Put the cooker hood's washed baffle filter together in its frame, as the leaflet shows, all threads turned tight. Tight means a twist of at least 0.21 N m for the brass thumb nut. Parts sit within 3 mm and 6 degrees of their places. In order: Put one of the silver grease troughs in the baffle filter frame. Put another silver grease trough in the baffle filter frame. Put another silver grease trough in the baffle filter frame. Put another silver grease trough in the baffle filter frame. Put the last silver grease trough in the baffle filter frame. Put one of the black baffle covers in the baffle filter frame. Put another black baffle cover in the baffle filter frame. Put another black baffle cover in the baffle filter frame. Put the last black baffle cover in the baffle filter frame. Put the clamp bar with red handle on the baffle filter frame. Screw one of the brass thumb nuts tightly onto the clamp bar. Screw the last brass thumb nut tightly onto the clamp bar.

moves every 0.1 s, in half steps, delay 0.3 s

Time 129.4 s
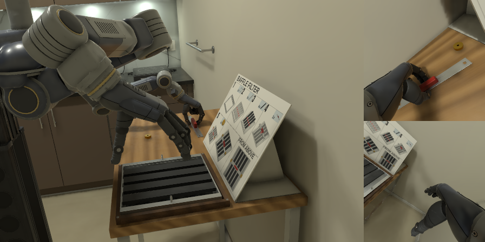C520 R482560372500600500598500518096t515488623i521606624m504606625r487607622l472604602e478515434 L503625582500600500401500484025t515473624i524432626m506432625r490460566l479461560e402595582

Lt501486499i498506500m498508499
Lt501489499i500509499m499509498
Lt501488497i499511497m499509498
Lt502483495m500509497
Lt502476492i499509497m501510496
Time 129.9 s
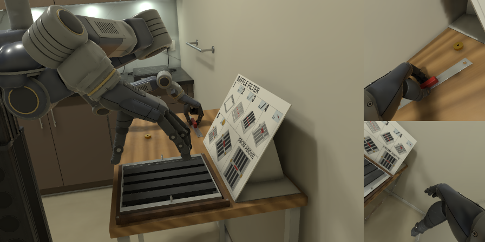C520 R482560372500600500598500518096t515488623i521606624m504606625r487607622l472604602e478515434 L503625582500600500401500483011t516464625i522438626m504438625r490460566l479461560e402595582

hold
Lt501475491
Lt501474491
hold
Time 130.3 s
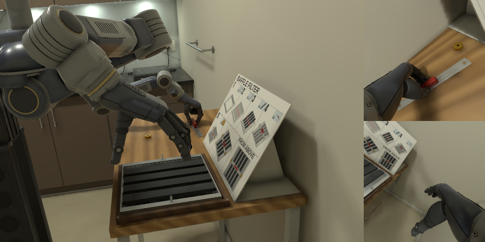C520 R482560372500600500598500518096t515488623i521606624m504606625r487607622l472604602e478515434 L503624582500600500401500484008t516463625i521440626m503440626r490460566l479461560e402595582

hold
L500488500
L500472500
L496448497
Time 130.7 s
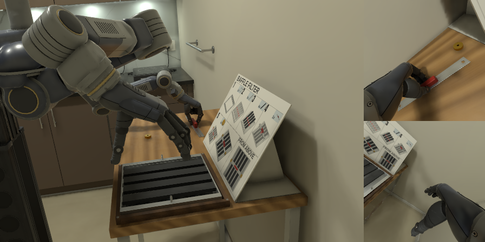C520 R482560372500600500598500518096t515488623i521606624m504606625r487607622l472604602e478515434 L502624582500600500401500484008t516462626i521438626m503439626r490460566l479461560e402595582

L493432490
L486436476
L479452457e504488509
L471472434e497502499
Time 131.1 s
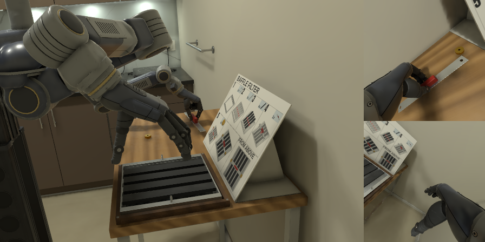C520 R482560372500600500598500518096t515488623i521606624m504606625r487607622l472604602e478515434 L502614582500600500401500483008t516461626i521437627m503439626r490460566l479461560e404591584

L462490416e496518487
L460498402e499524480
L462500392500502500500e508520479
L464500388e520518477
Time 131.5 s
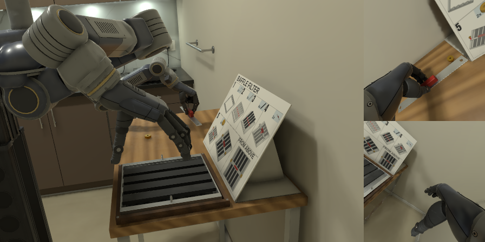C520 R482560372500600500598500518096t515488623i521606624m504606625r487607622l472604602e478515434 L496608568500600500401500483008t516461626i521437627m503439626r490460566l479461560e403592584

L467498385e533514476
L469498380e547510473
L472500376499502503500e560506469
L474500373e574502460
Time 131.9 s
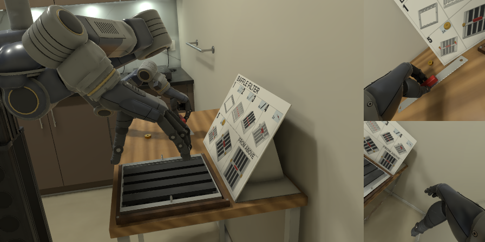C520 R482560372500600500598500518096t515488623i521606624m504606625r487607622l472604602e478515434 L487608540501600500401501484008t516461626i521437627m503439626r490460566l479461560e406597578

L477498369500502500500e584498449
L479498364e592492434
L482500360e596488418
L484500355498502501500e592482401
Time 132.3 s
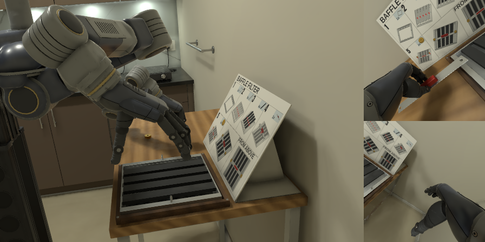C520 R482560372500600500598500518096t515488623i521606624m504606625r487607622l472604602e478515434 L482608515500600500401500485008t516461626i521437627m503439626r490460566l479461560e422597569

L486498351e582478388
L490498354500502500500e567474381
L492500362e549472385
L492504391e528478411
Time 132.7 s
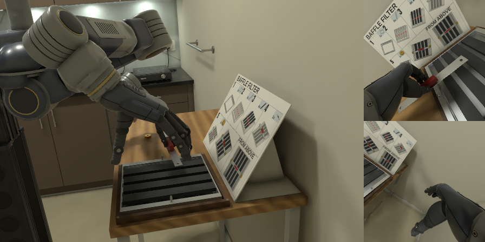C520 R482560372500600500598500518096t515488623i521606624m504606625r487607622l472604602e478515434 L479608483500600500401500486008t516461626i521437627m503439626r490460566l479461560e442594548

L495508425497502499500
L497508461
L498508486
L498506496
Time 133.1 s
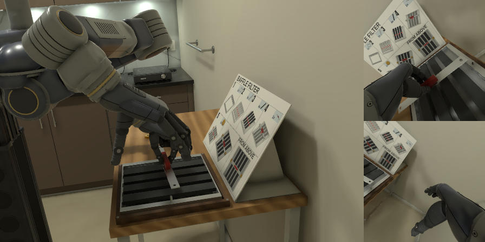C520 R482560372500600500598500518096t515488623i521606624m504606625r487607622l472604602e478515434 L478609459500600500401500486008t516461626i521437627m503439626r490460566l479461560e449589527

L498504501
hold
L496500502
hold
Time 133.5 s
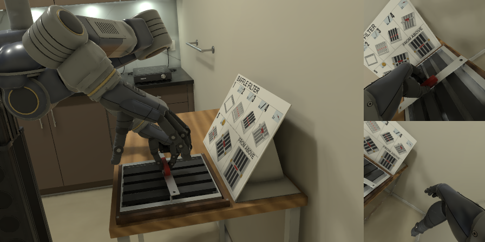C520 R482560372500600500598500518096t515488623i521606624m504606625r487607622l472604602e478515434 L478611457500600500401500486008t516461626i521437627m503439626r490460566l479461560e449589526

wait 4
L497498504
hold
hold
hold
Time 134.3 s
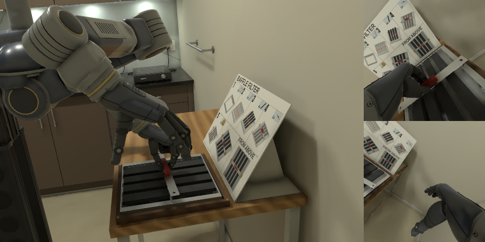C520 R482560372500600500598500518096t515488623i521606624m504606625r487607622l472604602e478515434 L478611457500600500401500487008t516461626i521437627m503439626r490460566l479461560e449589526

L496500500502508499500
L494500501504512498500
L495502503502508499500
hold
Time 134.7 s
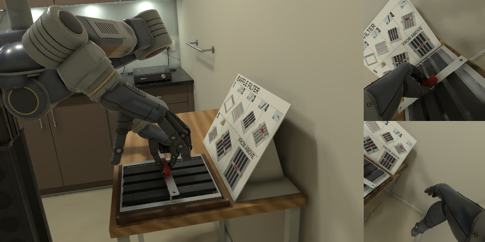C520 R482560372500600500598500518096t515488623i521606624m504606625r487607622l472604602e478515434 L478611457500600500401500489008t516461626i521437627m503439626r490460566l479461560e449589526

L498502501
L498504501
L498506501
L501506502
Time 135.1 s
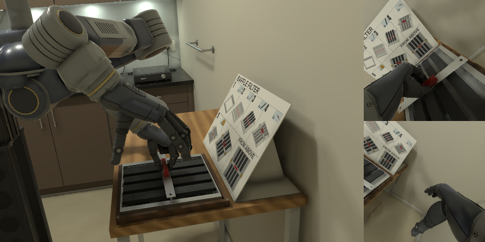C520 R482560372500600500598500518096t515488623i521606624m504606625r487607622l472604602e478515434 L478612457500600501400500493008t516461626i521437627m503439626r490460566l479461560e449590527

L501508502
L497510504
L496512502
L496512500
